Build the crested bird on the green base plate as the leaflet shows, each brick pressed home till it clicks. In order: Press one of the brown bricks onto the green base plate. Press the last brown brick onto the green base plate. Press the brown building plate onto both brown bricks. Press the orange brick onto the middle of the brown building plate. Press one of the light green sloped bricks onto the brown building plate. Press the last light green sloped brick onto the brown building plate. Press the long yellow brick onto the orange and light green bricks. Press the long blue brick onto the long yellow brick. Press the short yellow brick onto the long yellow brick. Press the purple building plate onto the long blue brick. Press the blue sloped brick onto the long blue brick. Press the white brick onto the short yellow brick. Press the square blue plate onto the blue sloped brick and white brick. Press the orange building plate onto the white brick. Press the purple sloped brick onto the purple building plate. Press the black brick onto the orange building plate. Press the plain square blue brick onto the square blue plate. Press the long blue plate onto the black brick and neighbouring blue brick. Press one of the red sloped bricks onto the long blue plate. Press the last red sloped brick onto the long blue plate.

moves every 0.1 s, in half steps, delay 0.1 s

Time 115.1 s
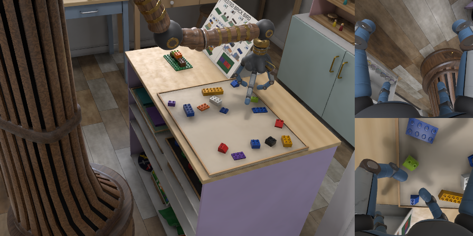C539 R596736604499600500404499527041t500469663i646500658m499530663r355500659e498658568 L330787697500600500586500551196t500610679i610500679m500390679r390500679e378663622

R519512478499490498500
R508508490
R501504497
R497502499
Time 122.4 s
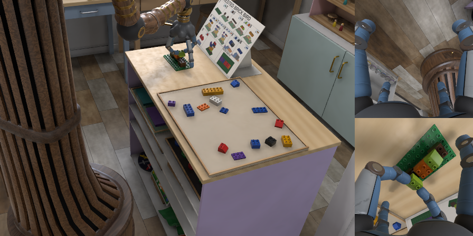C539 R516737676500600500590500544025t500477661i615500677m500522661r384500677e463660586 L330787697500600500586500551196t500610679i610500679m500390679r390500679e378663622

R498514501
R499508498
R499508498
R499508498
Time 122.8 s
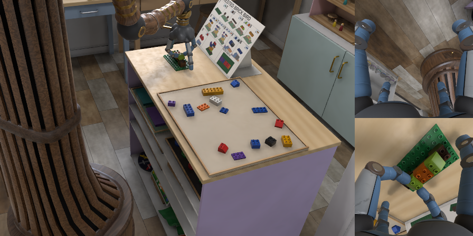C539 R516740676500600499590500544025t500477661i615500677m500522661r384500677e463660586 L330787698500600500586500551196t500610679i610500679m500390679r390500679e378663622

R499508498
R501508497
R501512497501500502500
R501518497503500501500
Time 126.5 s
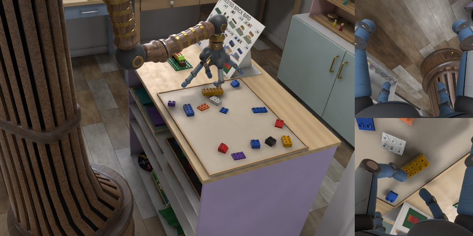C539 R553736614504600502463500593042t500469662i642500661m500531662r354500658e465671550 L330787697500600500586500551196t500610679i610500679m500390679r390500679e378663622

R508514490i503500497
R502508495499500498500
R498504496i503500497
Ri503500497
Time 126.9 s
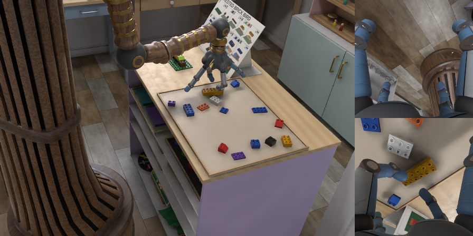C539 R555739612505600502462500592042t500469662i640500663m500531662r354500658e466671550 L330787697500600500586500551196t500610679i610500679m500390679r390500679e378663622

Ri503500497
Ri503500497
Ri503500497
hold
R498498501i505500496
Ri506500495
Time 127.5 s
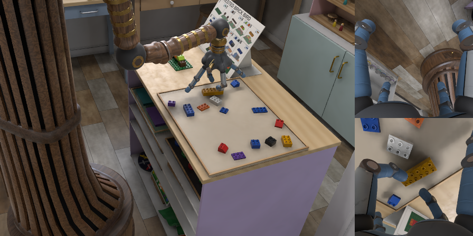C539 R554739612505600502462500592042t500469662i637500666m500531662r354500658e466671550 L330787697500600500586500551196t500610679i610500679m500390679r390500679e378663622

hold
R497498499i505500496
Ri505500496
hold
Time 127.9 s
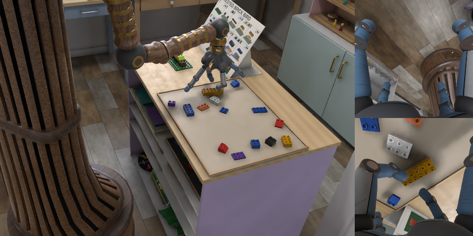C539 R554739612505600502462500592042t500469662i642500661m500531662r354500658e466671550 L330787697500600500586500551196t500610679i610500679m500390679r390500679e378663622

R499504498i504500496
R500514496
R500524496
R500528496
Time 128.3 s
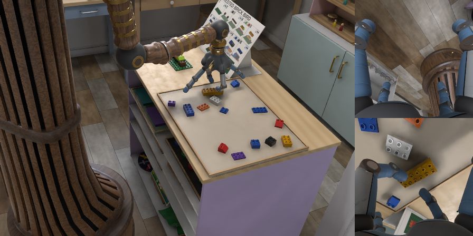C539 R554742612505600502462500592042t500469662i645500658m500531662r354500658e466671550 L330787697500600500586500551196t500610679i610500679m500390679r390500679e378663622

R499524498t500501500m500499500
R499516498t500504499i497500502m500495498r503500503
R497508499t500501500i501500500m500499500r499500500
Rt500504498i497500503m500494497r504500503
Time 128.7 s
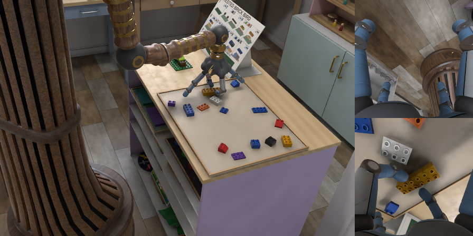C539 R554747612505600502462500592037t500471662i644500659m500528662r355500658e466671550 L330787697500600500586500551196t500610679i610500679m500390679r390500679e378663622

Rt500499501i502500499m500501501r499500499
R499498498500498500500r497500498
Rm500503502r497500497
Rr497500497
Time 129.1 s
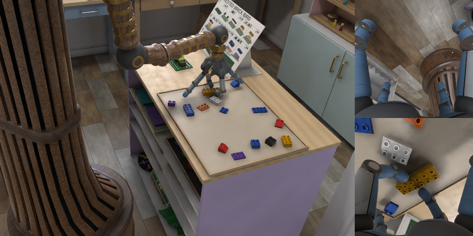C539 R554747612505600502461500592037t500471662i646500658m500528662r356500659e466671550 L330787697500600500586500551196t500610679i610500679m500390679r390500679e378663622

Rt500504500m500496500
Rt500510500m500490500
Rt500512500m500488500
Rt500503498i499500501m500495497r501500501
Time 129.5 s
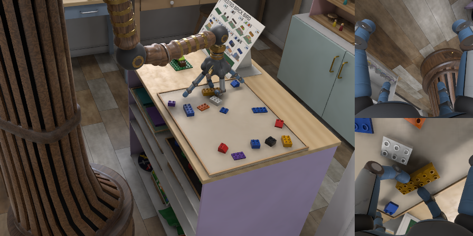C539 R554747612505600502461500592027t500477663i646500658m500524663r354500658e466671550 L330787697500600500586500551196t500610679i610500679m500390679r390500679e378663622

Rt500502496i497500502m500495495r504500504
Ri496500503m500494494r507500506
R500498500t500507497i496500503m500491496
R499492498t500508498i493500506r503500502
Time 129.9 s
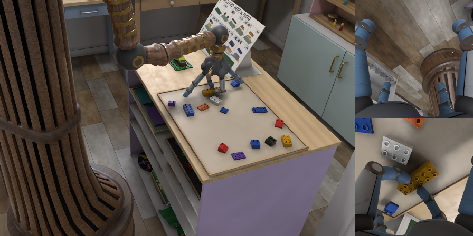C539 R554747612505600502461500592025t500477662i642500660m500522662r359500662e466671550 L330787697500600500586500551196t500610679i610500679m500390679r390500679e378663622

R499486498t500508497m500490496r504500503
R496478502i493500505m500489493r505500503
R493472510500502500500t500507495i497500502m500487492r506500504
R486466522500506500500t500508494i498500501m500486491r505500503
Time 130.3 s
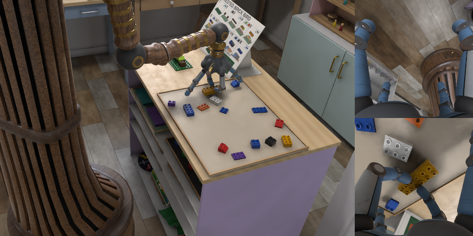C539 R554743612505600502461500592024t500479663i635500667m500523664r365500666e466671550 L330787697500600500586500551196t500610679i610500679m500390679r390500679e378663622

R475462538500514500500i497500502m500486490r503500502
R466462555500526500500t500509494i496500503m500485490r503500502
R457464570500538500500t500510493i496500503m499484489r503500502
R448470583501552502500e497492547
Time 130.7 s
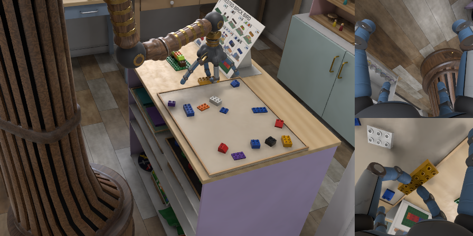C539 R548735622505600501476500597024t500479664i632500669m500523664r369500669e466670553 L330787697500600500586500551196t500610679i610500679m500390679r390500679e378663622

R445474591501564502500t500511492i498500501m500483488r503500502
R442478595500570500500i498500501m500482487r503500502
R443480592500572500500
R443482592501572502500t500512491i497500502m499480486r503500502
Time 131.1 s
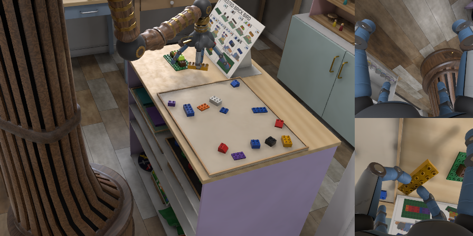C539 R536730643505600498526500597024t500479664i629500671m500523664r372500671e465668563 L330787698500600500586500551196t500610679i610500679m500390679r390500679e378663622

R446482593501572502500
R444484594500570500500t500513490i496500502m499479484r503500502
R444488589502564499500
R449494581503552501500t500514489i497500501m499478483r503500502
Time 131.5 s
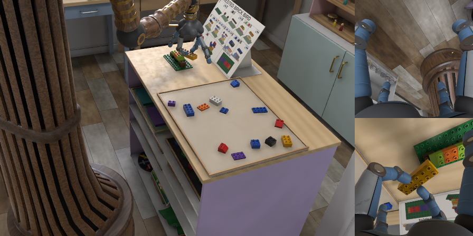C539 R523727664504600495572500569024t500479664i625500673m500523664r375500673e463663578 L330787698500600500586500551196t500610679i610500679m500390679r390500679e378663622

R456500568503540501500i497500501m499477483r503500501
R468508554502528499500t500515489i497500502m499476482r503500501
R476514539500518500500t500515488i497500502m499476481r503500501
R486518522
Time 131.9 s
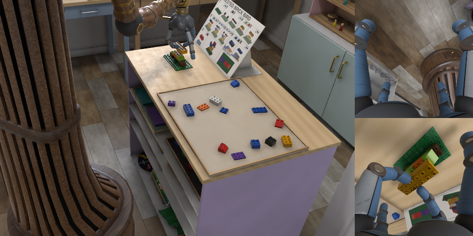C539 R515728679503600495589500546024t500479664i622500674m500522664r379500674e461658590 L330787698500600500586500551196t500610679i610500679m500390679r390500679e378663621

R494518507503502501500t500516487i497500501m499474480r503500501
R500512500
R501506497t500517486i497500501m499473479r503500502
hold
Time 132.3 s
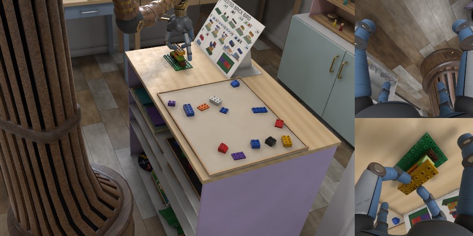C539 R513732681502600495590500544024t500479664i618500676m500522664r382500676e461656593 L330787697500600500586500551196t500610679i610500679m500390679r390500679e378663621

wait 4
R501498497
hold
Ri499500501r501500500
hold
hold
R501502497503500501500
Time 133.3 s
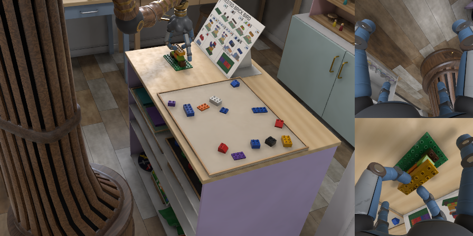C539 R513732681502600495590500544024t500479664i616500677m500522664r384500677e461656593 L330787698500600500586500551196t500610679i610500679m500390679r390500679e378663622

R501506497
R500506496503500501500
R499504498
R499506498
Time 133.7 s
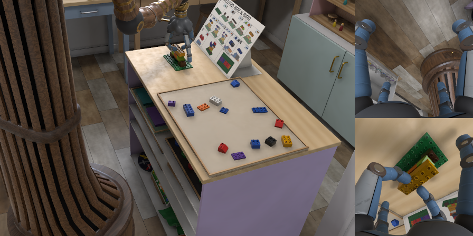C539 R513733681501600497590500544024t500479664i616500677m500522664r384500677e461657592 L330787698500600500586500551196t500610679i610500679m500390679r390500679e378663622

R501508497
R501514497
R500522496497500499500
R500528496
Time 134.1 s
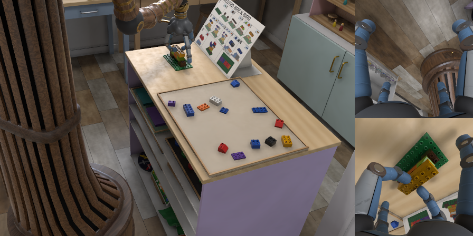C539 R513735681501600497590500544024t500479663i616500677m499523664r384500677e461657592 L330787697500600500586500551196t500610679i610500679m500390679r390500679e378663622

R500532496497500499500t500517487m501474479
R500534496
R499532494
R501532493m501474482
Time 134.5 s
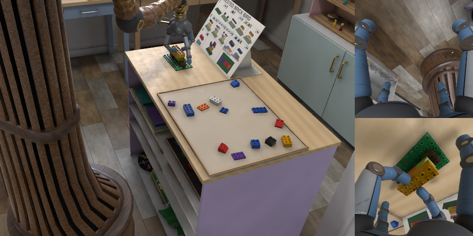C539 R513736681503600496590499544025t500478661i616500677m499523662r384500677e462656593 L330787697500600500586500551196t500610679i610500679m500390679r390500679e378663622

R501530493
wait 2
R501516493t500509496m501486493
R500504491t500501500m500499500
R500496491t500499500m500501500
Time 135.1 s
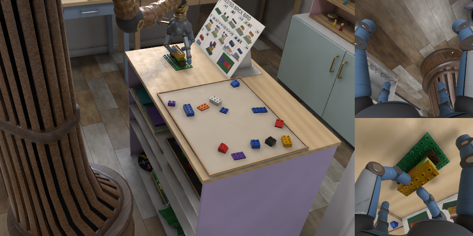C539 R513736682502600496590500544025t500478661i616500677m499523662r384500677e462656593 L330787697500600500586500551196t500610679i610500679m500390679r390500679e378663622

R501492493t500498500m500502500
R499490494t500497500m500503500
Rt500495500i505500497m500505500r494500497
Rt500495501i517500491m500505501r484500491
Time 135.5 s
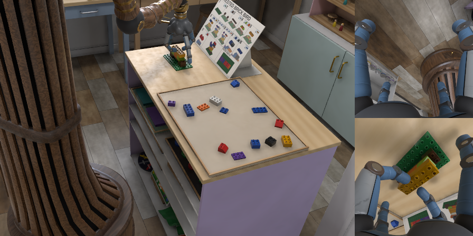C539 R514735681502600495590500544029t500476661i616500677m499524662r384500677e462657592 L330787698500600500586500551196t500610679i610500679m500390679r390500679e378663622

Rt500496501i523500486m501504501r483500491
Rt500497501m501503501r484500490
Ri513500490r487500491
R499494498i509500493r488500491
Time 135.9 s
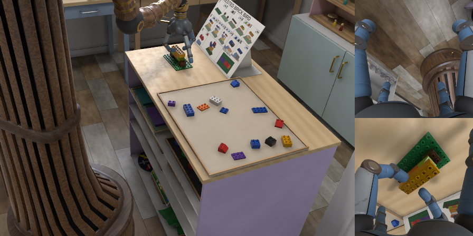C539 R513735681502600495590500544039t500471662i636500665m500529662r367500668e461657592 L330787698500600500586500551196t500610679i610500679m500390679r390500679e378663621

R498484496i506500495r491500493
R496472486i503500497
R492466473
R485472452500502500500i501500499r499500499
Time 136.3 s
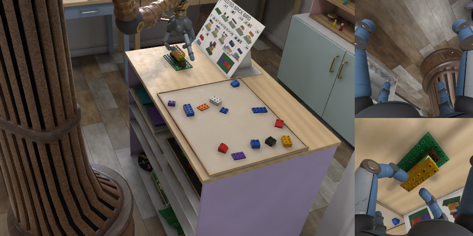C539 R513731680502600496590500544041t500470662i645500659m500530662r355500659e461657591 L330787698500600500586500551196t500610679i610500679m500390679r390500679e378663621

R476482428
R475494406498504501500
R481506390501504502500
R490512382501506502500
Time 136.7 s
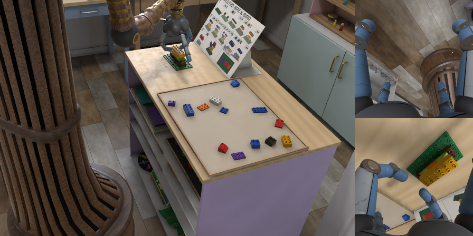C539 R508727666503600496591499542041t500470662i646500657m500530663r354500658e458665576 L330787698500600500586500551196t500610679i610500679m500390679r390500679e378663622

R501512378499506503500
R511510380499506503500
R518512380501506502500
R522512380501508502500
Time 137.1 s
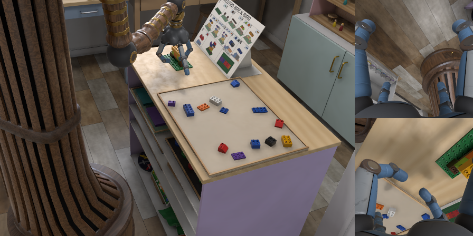C539 R508729640502600497592499539041t500470662i646500657m500530663r354500658e458671551 L330787697500600500586500551196t500610679i610500679m500390679r390500679e378663622

R526510380501508502500
R528510384501506502500e508496402
R531510385501506502500
R529510386501506502500
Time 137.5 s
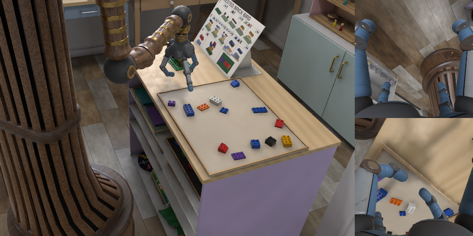C539 R514731614501600499594499534041t500470662i646500658m500530663r354500658e459672526 L330787697500600500586500551196t500610679i610500679m500390679r390500679e378663622

R528510384501506502500
R527512391501506502500
R524512403500504500500
R519512421500504500500e494484443
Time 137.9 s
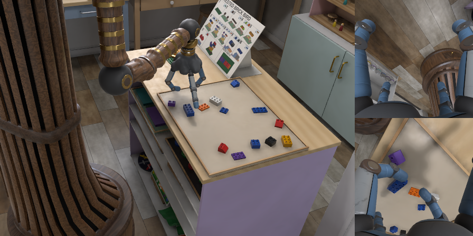C539 R520734589500600500596500529041t500470662i646500658m500530663r354500658e458668506 L330787697500600500586500551196t500610679i610500679m500390679r390500679e378663622

R517514435
R512514450
R507514466
R504512480
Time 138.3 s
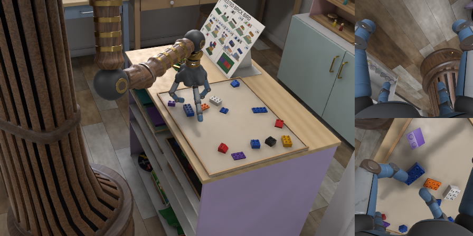C539 R524737574500600500596500528041t500470662i646500658m500530663r354500658e456665496 L330787697500600500586500551196t500610679i610500679m500390679r390500679e378663622

R502510490
R498506496
hold
hold
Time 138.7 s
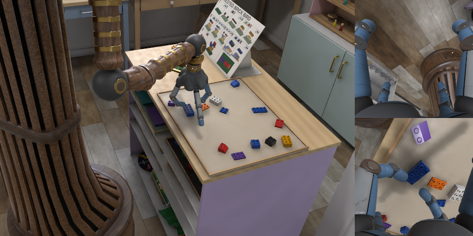C539 R525739572500600500596500528041t500470662i646500658m500530663r354500658e456664494 L330787697500600500586500551196t500610679i610500679m500390679r390500679e378663622

hold
hold
hold
R498500501
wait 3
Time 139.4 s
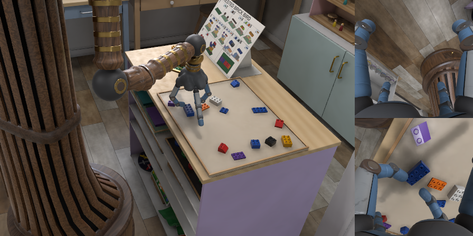C539 R525739572500600500596500528041t500470662i646500658m500530663r354500658e456665494 L330787697500600500586500551196t500610679i610500679m500390679r390500679e378663622

R499510498
R499522498500502500500
R499526498
R499526498
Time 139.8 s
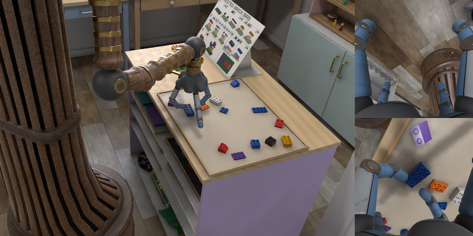C539 R525743572500600500596500527041t500470662i646500658m500530663r354500658e455665495 L330787697500600500586500551196t500610679i610500679m500390679r390500679e378663622

R499520498t500502499i499500501m500497498r502500501
R497512499t500501500i501500500m500499500r500500499
Rt500503499i498500502m500496498r501500501
Rt500506497i494500505m500492496r504500504
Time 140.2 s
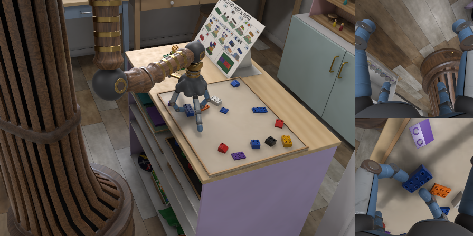C539 R525747572500600500596500527038t500471662i646500657m500529662r355500658e455665495 L330787697500600500586500551196t500610679i610500679m500390679r390500679e378663622

Rt500500501i499500500m500501501r499500500
Ri504500496
Rt500500502i507500494m500501503
R500498500t500507500m500493501
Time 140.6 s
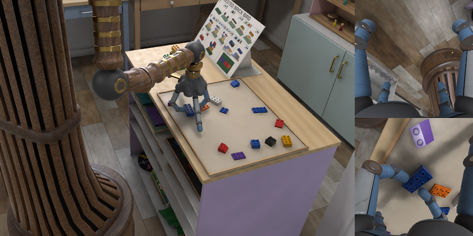C539 R525747572500600500596500527036t500472663i641500662m500528662r354500658e455665495 L330787697500600500586500551196t500610679i610500679m500390679r390500679e378663622

Rt500511500i504500496m500489500
Rt500504498i500500499m500494497r501500501
Rt500503497i497500502m500494495r504500503
Rt500502497i494500505m500496496
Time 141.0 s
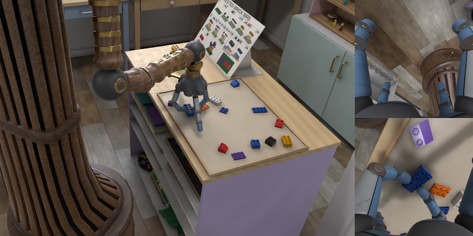C539 R525746572500600500596500527025t500478663i644500659m500523663r354500658e455665496 L330787697500600500586500551196t500610679i610500679m500390679r390500679e378663622

Rt500504498i496500503m500495497r503500503
R499500498i496500504m500494497r505500504
Rt500505498i495500504m500493497r506500505
hold
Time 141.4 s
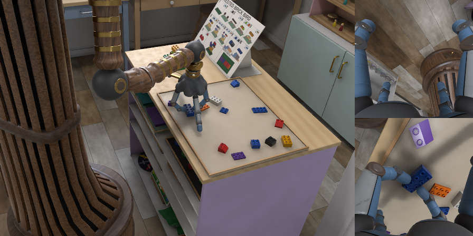C539 R525746572500600500596500527025t500478662i640500663m500523662r360500663e455665496 L330787697500600500586500551196t500610679i610500679m500390679r390500679e378663622

Rt500506497m500492495r504500503
R499496498t500506496i497500502m500491494
R500490500
R499484507t500508495i497500502m500489493r502500501
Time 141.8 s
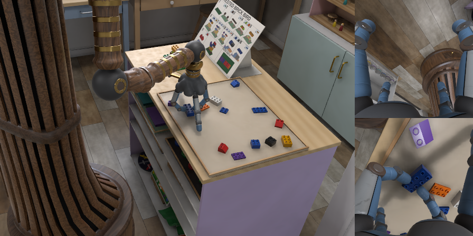C539 R525746572500600500596500527025t500478663i635500666m500523663r365500666e455665495 L330787697500600500586500551196t500610679i610500679m500390679r390500679e378663622

R497478517i497500502m500488493r503500502
R493474534t500509494i496500502m500487492r503500502
R491472552500498500500i497500502m500486491r504500502
R490470570t500510493i497500502m500485490r504500502
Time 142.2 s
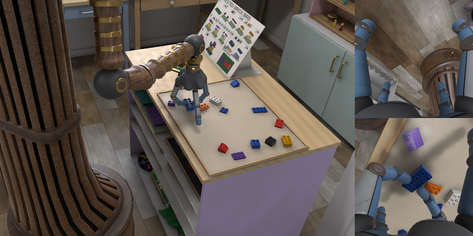C539 R524741578500600500596500527024t500479663i631500669m500523663r368500668e456666498 L330787697500600500586500551196t500610679i610500679m500390679r390500679e378663622

R489472586500498500500
R485474602500496500500i497500502m500484489r502500502
R484474613500494500500t500511492i497500502m500483488r503500502
R483474618500494500500
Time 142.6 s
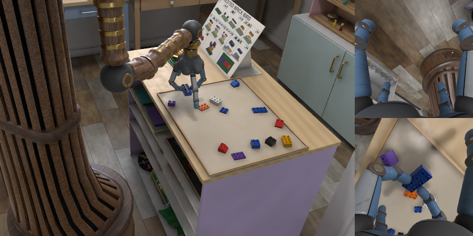C539 R521735599500600500596500529024t500479663i628500671m500523663r371500670e458670513 L330787697500600500586500551196t500610679i610500679m500390679r390500679e378663622

R483476618499494498500t500512491i497500501m500481487r503500502
R485478617501494497500
R483476618502492499500t500513491i497500501m500480486r503500501
R483476616500492500500t500513490i498500501m500479485
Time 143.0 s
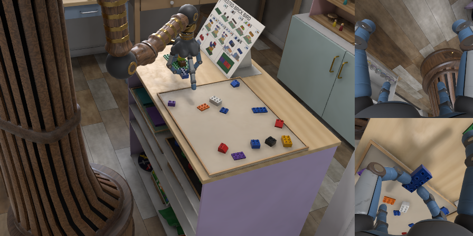C539 R518730625500600500594500534024t500479663i624500672m500523663r375500673e459672537 L330787698500600500586500551196t500610679i610500679m500390679r390500679e378663622

R485476617500494500500t500514490i498500502m500479484r503500501
R485476617502494499500t500514489i497500502m500478483r502500501e492476616
R485476617502494499500
R483480616502494499500t500515488i497500501m500476482r503500502
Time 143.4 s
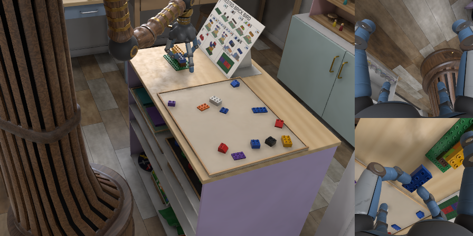C539 R514725655499600499592501540024t500479663i621500674m500523663r379500674e457667569 L330787698500600500586500551196t500610679i610500679m500390679r390500679e378663622

R484482615502494499500
R487486605502494499500t500516488i497500501m500475481r503500502
R489492591
R491502572504498498500t500516487i497500502m500475480r503500501
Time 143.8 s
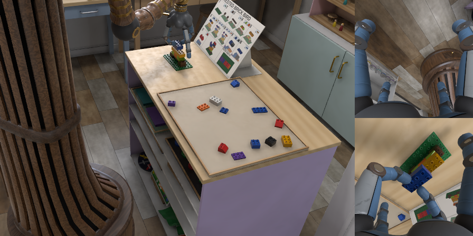C539 R511723677499600499590501543024t500479663i618500675m500523663r381500676e458660586 L330787698500600500586500551196t500610679i610500679m500390679r390500679e378663622

R492510554
R495518533502498499500
R499520516
R499516503
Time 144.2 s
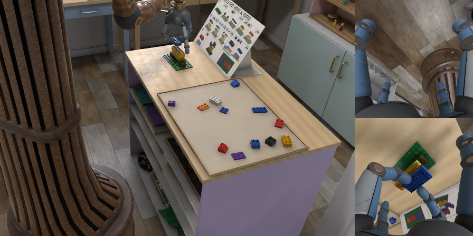C539 R510725688500600499590501544024t500479663i616500677m500523663r384500677e459654597 L330787698500600500586500551196t500610679i610500679m500390679r390500679e378663621

R499510498
hold
hold
hold
hold
